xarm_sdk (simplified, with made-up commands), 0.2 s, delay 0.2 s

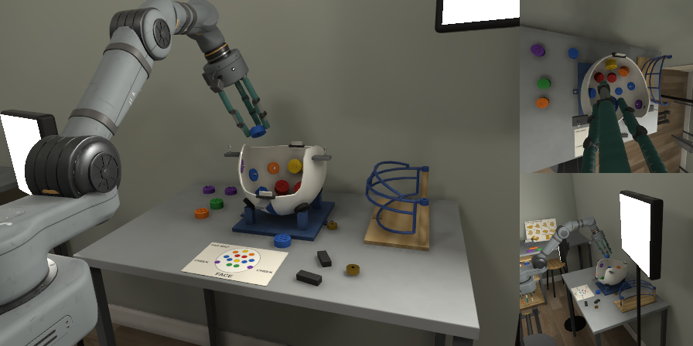R 755 -73 260, 32 -29 -90, 66 -62 43, 47. Base. Camera -196 -488 437, 88 38 -29, 38 -92 -7
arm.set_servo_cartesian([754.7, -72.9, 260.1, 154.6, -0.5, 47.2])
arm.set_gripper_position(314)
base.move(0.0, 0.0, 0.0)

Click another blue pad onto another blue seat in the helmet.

arm.set_servo_cartesian([749.1, -112.5, 216.8, 156.4, 3.2, 64.1])
arm.set_gripper_position(282)
